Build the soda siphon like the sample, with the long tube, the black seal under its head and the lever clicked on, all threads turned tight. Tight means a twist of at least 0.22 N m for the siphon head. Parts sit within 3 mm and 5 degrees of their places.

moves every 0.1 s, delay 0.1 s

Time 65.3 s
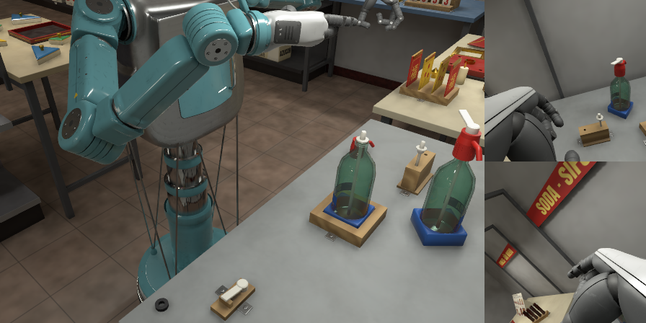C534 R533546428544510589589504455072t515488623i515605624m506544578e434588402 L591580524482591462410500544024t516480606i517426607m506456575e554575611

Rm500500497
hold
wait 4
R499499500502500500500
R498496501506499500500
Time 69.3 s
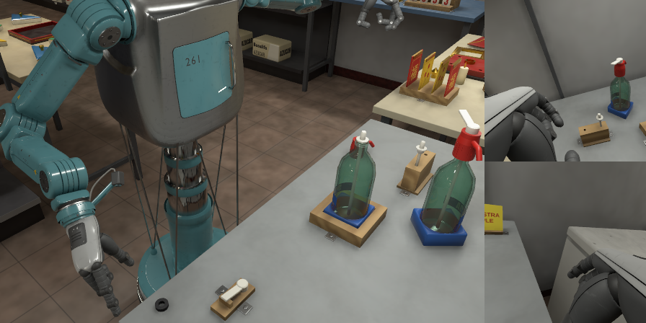C534 R444648369547588495503493400072t515488623i515605624m506544574e371611449 L591580524482591462410500544024t516480606i517426607m506456575e554575611

R491505503505505499500
R496502501502502500500
hold
hold
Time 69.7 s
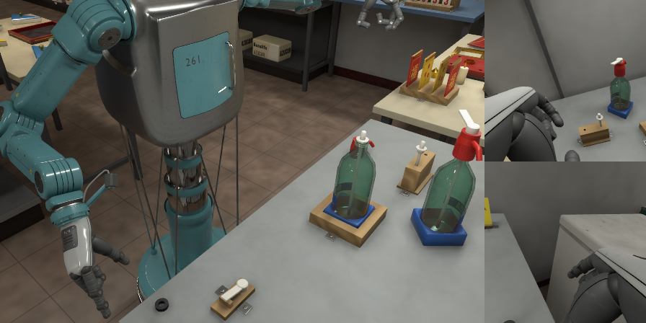C534 R440649370548588498496500400072t515488623i515605624m506544574e370611450 L591580524482591462410500544024t516480606i517426607m506456575e554575611

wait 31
R503503500t500505502i500489502
R505505501t500511501i500484500
R506507502t500511501i500484497
R507508502t500511500i500488490
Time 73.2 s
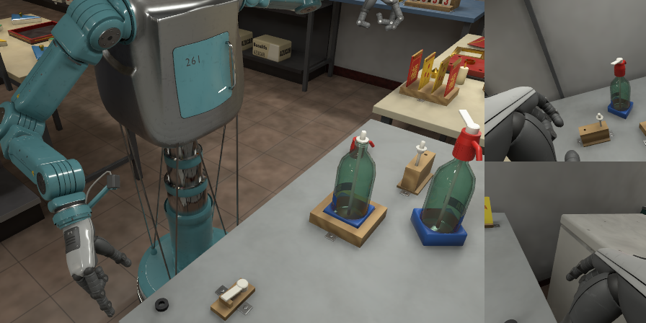C534 R442651370548588498496500400062t515492624i515596625m506544574e370611450 L591580524482591462410500544024t516480606i517426607m506456575e554575611

R508508503t500509496i501489484
R507508502t500511489i501489486
R507509502t501513483i501492492
R507509502t500510486i500497498
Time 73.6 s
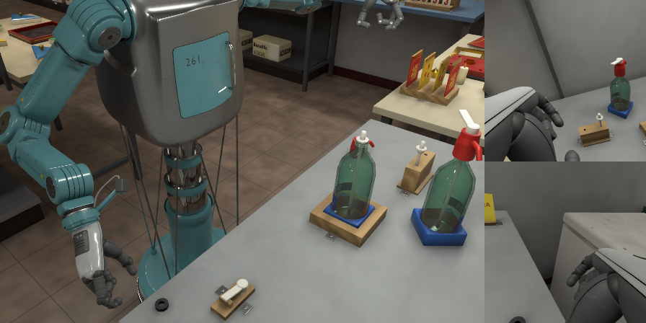C534 R445654371548588498496500400039t516507621i516578610m506544574e373614451 L591580524482591462410500544024t516480606i517426607m506456575e554575611

R507508503t500506495i500498500
R507508503t499505502i501492498m500500499
R507508502t500501499i500499500m501500500
R507509502t500501497
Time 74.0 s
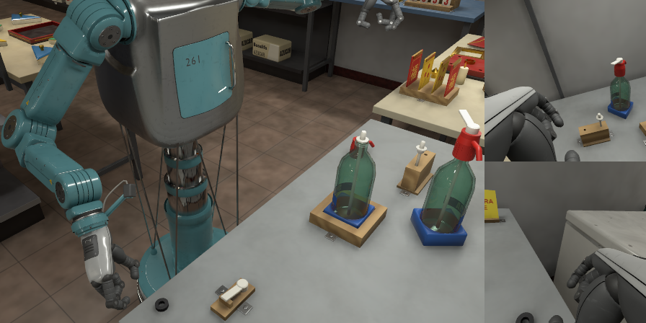C534 R448657372548588498496500400026t516517610i517573608m506544574e376616452 L591580524482591462410500544024t516480606i517426607m506456575e554575611

R507509502m500500501
R507508503t501501498
R507508503t501502499
R507509502e505503499
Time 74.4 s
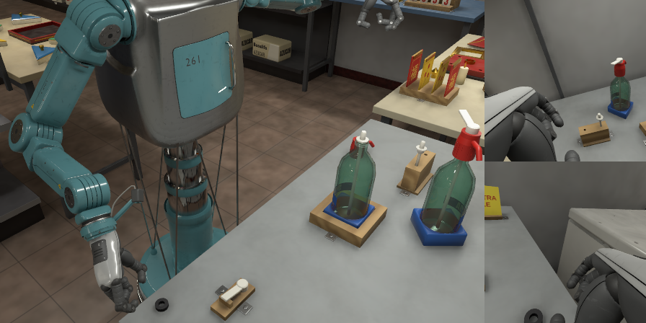C534 R451661373548588498496500400025t516518607i516574608m506544575e378619452 L591580524482591462410500544024t516480606i517426607m506456575e554575611

R508509502t500501500
R507508502
R507508503
R507509503
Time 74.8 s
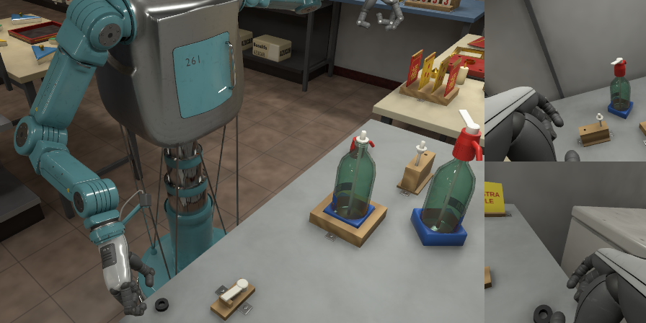C534 R454665374548588498496500400024t517520606i516574608m506544575e381620452 L591580524482591462410500544024t516480606i517426607m506456575e554575611

R507509502
R507509502
R506511502
R506512502
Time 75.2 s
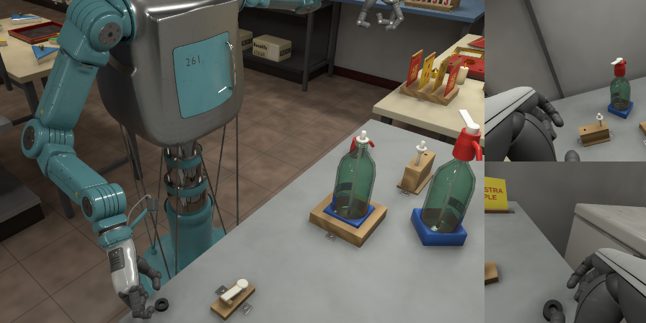C534 R457669375548588498496500400024t517520607i516574608m506544575e384622453 L591580524482591462410500544024t516480606i517426607m506456575e554575611

R505513502
R504513502
R502509501
hold
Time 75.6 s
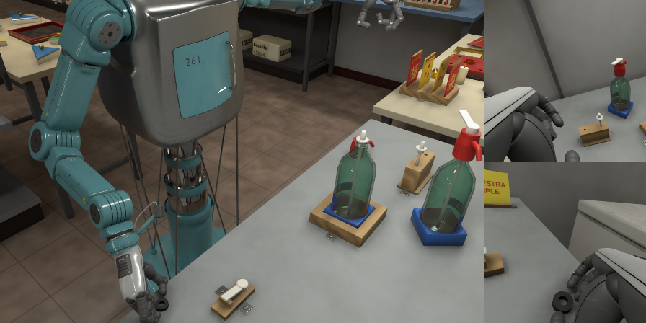C534 R459674375548588498496500400024t517520607i516574608m506544575e387624455 L591580524482591462410500544024t516480606i517426607m506456575e554575611

hold
R500502500
hold
Rt500504500i500495500
R499502499
R499501499
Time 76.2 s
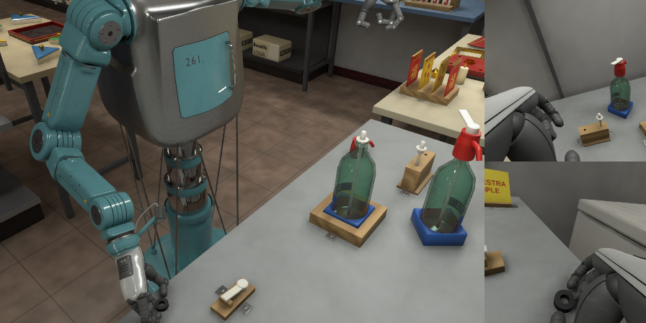C534 R459674375548588498496500400021t517521606i517572607m506544575e387624455 L591580524482591462410500544024t516480606i517426607m506456575e554575611

Rt500504500i501495500
Ri501495500
hold
Rt500503500i501495500
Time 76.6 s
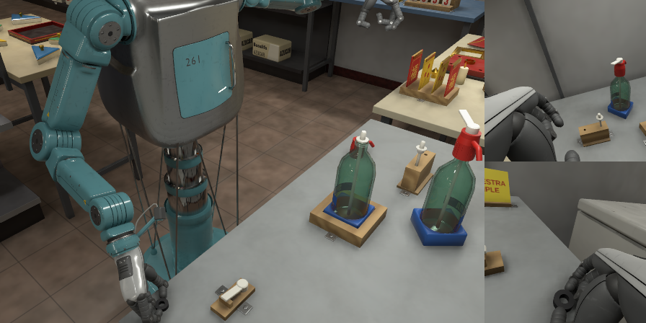C534 R459674375548588498496500400014t518525606i518566608m506544575e387624454 L591580524482591462410500544024t516480606i517426607m506456575e554575611

Rt499500500i499500500
Rt499500500i500498499m500500499
Rt499502499i500497498m500500497
Rt500504499i501495498
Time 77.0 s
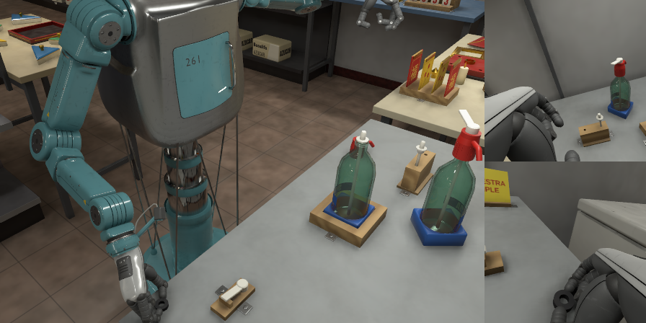C534 R459674375548588498496500400013t517525606i518564607m506544574e387624454 L591580524482591462410500544024t516480606i517426607m506456575e554575611

Rm500500497
Rm500500497
R500499500t499501500i500497500m500500497
R500493500m500500497
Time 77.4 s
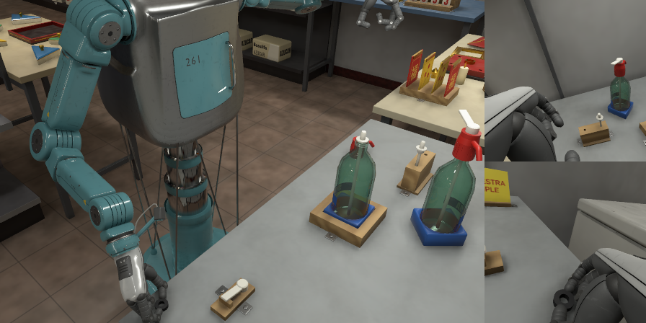C534 R459674375548588498496500400011t518528606i518564607m506544570e387624454 L591580524482591462410500544024t516480606i517426607m506456575e554575611

R502484500m500500497
R508476501t500501499
R516471503501498500500
R531471505501496500500
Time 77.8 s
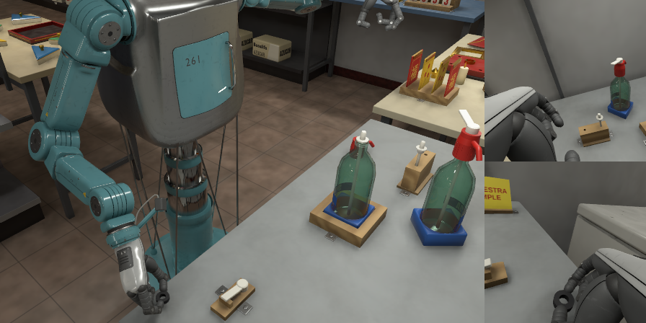C534 R461667376548588498496500400011t517527606i518564608m506544567e387624454 L591580524482591462410500544024t516480606i517426607m506456575e554575611

R543473507500495500500
R549474508500494500500e529506481
R550474509500494500500e531504479
R550474509500494500500
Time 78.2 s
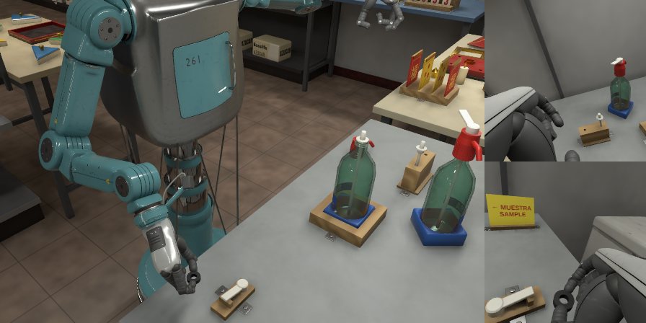C534 R478656378548588502504500400011t517527606i518564608m506544567e395626447 L591580524482591462410500544024t516480606i517426607m506456575e554575611

R550475509500494500500t500502499i501496498m500501499
R549474510500493500500i501495498m500501498
R549474512500493500500t500503498i501495497m500500497
R547473515500493500500t500504498i501494497m500500497
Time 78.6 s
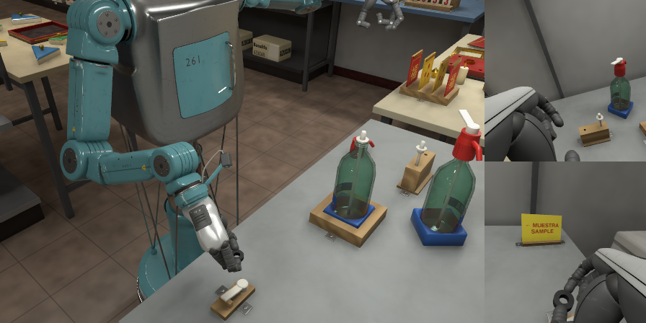C534 R499645382547588506513500401011t517528606i518564608m506545566e411627439 L591580524482591462410500544024t516480606i517426607m506456575e554575611

R546474518501494499500t500503498i501495497
R544473522501494499500i501494497m500501499
R543473525500494500500t500502499
R540473529500493500500t500500499i501496498
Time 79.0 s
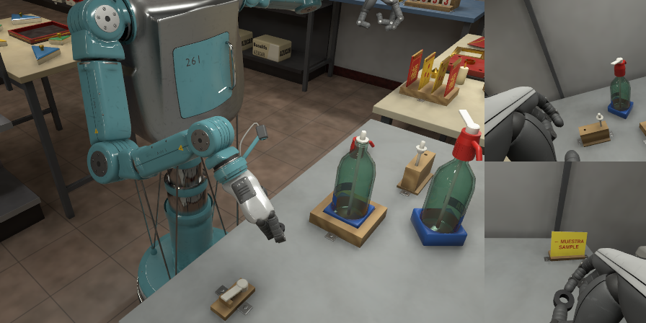C534 R519633390547588511522501402011t518528606i518564608m506545563e428625435 L591580524482591462410500544024t516480606i517426607m506456575e554575611

R538473532500493500500m500500501e534489497
R535473535500494500500m500499502e529486491
R533473536500494499500i500497499m500499503e526482487
R532474538500493499500i500496499e525479484
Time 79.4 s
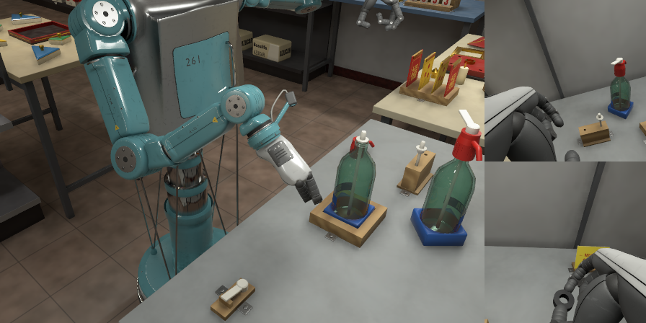C534 R534622404545588515531500405011t518528606i518564607m506545564e443620433 L591580524482591462410500544024t516480606i517426607m506456575e554575611

R531474539500493500500t500502499m501500500e526474482
R530475540501494500500i501495498m500501498e527470482
R530475540501494500500t500503499e529467485
R529476538501494500500t500504498i501494497e529465487
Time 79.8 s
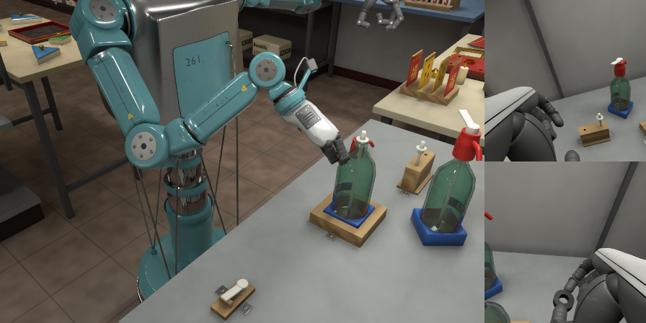C534 R548611420544588519539500408011t518528606i518564608m507545564e453610426 L591580524482591462410500544024t516480606i517426607m506456575e554575611

R526478534501494500500m500500499e528469494
R519483525e522480502
R513488517500497500500m500500499
R506494508t499501499i501496498
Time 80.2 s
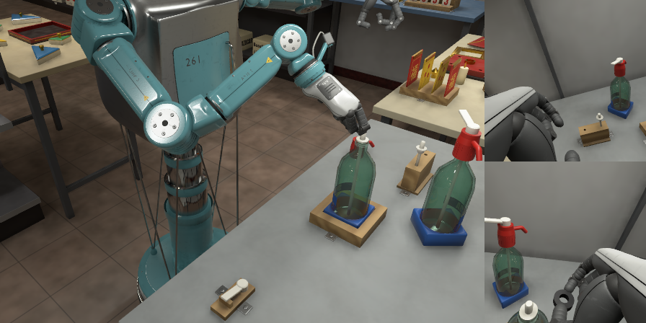C534 R557603433542588522545501411011t518529606i518564608m506545563e465598423 L591580524482591462410500544024t516480606i517426607m506456575e554575611

R502498503t499499500i500497499m500500501
R500500500m500499502
Rm500499503
Rt500501499
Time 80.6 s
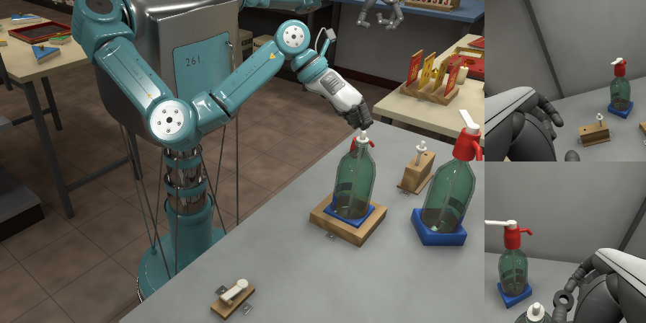C534 R559602434542588523546501411012t517527607i518563608m506544564e467597424 L591580524482591462410500544024t516480606i517426607m506456575e554575611

R503502502
R508504505
R514508509499500499500
R518510512
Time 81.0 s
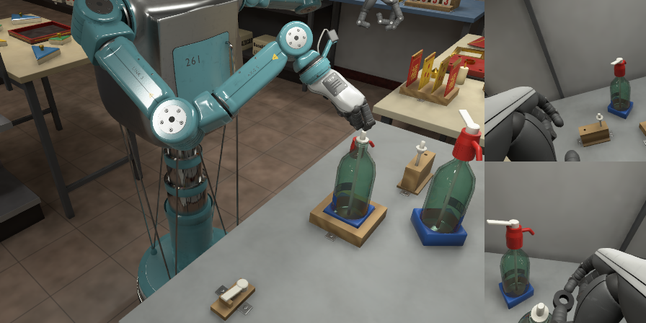C534 R561603436542588523546501411011t517527606i518564608m506544566e468597425 L591580524482591462410500544024t516480606i517426607m506456575e554575611

R515513511
R508514506
R503512502
R501509500
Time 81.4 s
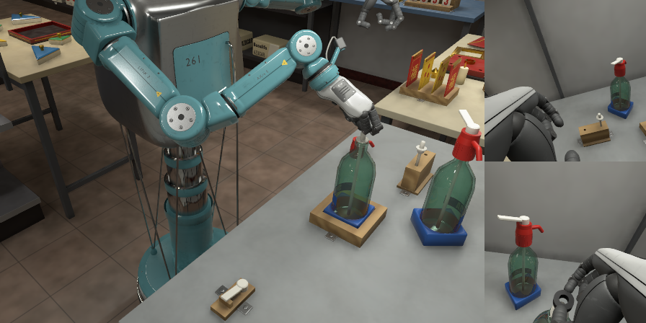C534 R566609439543588522546500411011t517527606i518564608m506544566e471598429 L591580524482591462410500544024t516480606i517426607m506456575e554575611

R500506500
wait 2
Rt500501500m500500501
Rt500499503i500502505m500499505
Rt501489513i499514515m499500523
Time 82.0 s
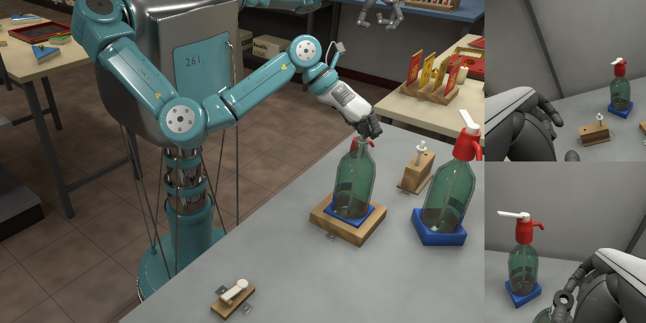C534 R566611439543588522546500411011t518527606i518564608m506544566e470599430 L591580524482591462410500544024t516480606i517426607m506456575e554575611

Rt499475518i500530518m499524550
Rt497466513i505537510m500548552
Rt499474506i507527502m500561536
Rt499483499m501545512
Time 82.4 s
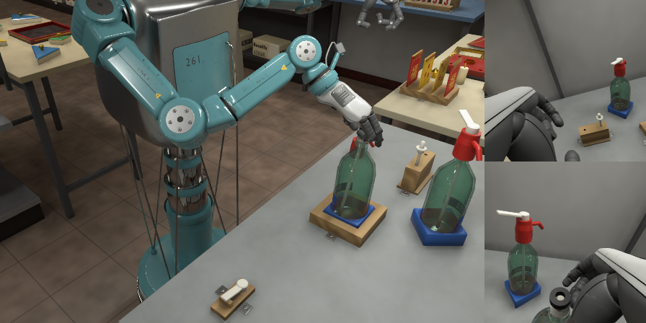C534 R566611439543588522546500411056t517505624i518592626m505560613e470599430 L591580524482591462410500544024t516480606i517426607m506456575e554575611

Rt499493499i503505499m501522501
Rt499496499m501508499
hold
hold
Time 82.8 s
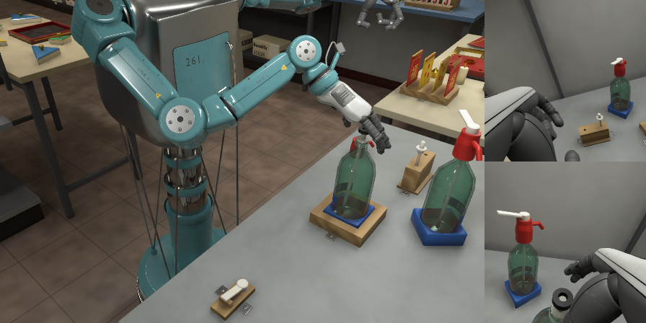C534 R566611439543588522546500411096t515488623i524606624m506605626e470599430 L591580524482591462410500544024t516480606i517426607m506456575e554575611

hold
hold
hold
hold
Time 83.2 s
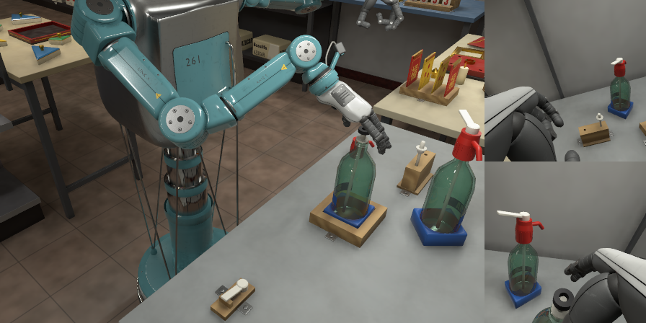C534 R566611439543588522546500411096t515488623i524606624m507606625e470599430 L591580524482591462410500544024t516480606i517426607m506456575e554575611

hold
hold
hold
hold
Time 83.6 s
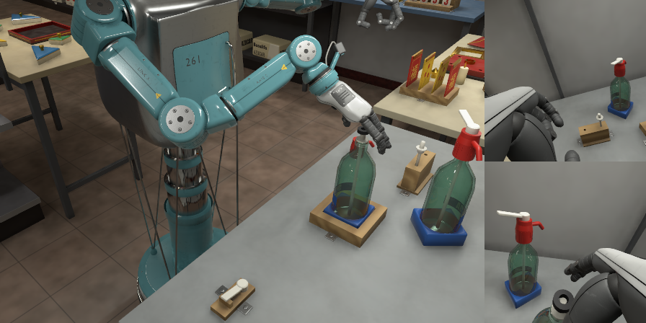C534 R566611439543588522546500411096t515488623i524606624m507606625e470599430 L591580524482591462410500544024t516480606i517426607m506456575e554575611

R500492500t500507502i500497501m500497500
R500483500t500513501i500492501m500492500
R500477501498497501500t500516501i500489501m500488500
R500477501497494503500i500487500m500488500
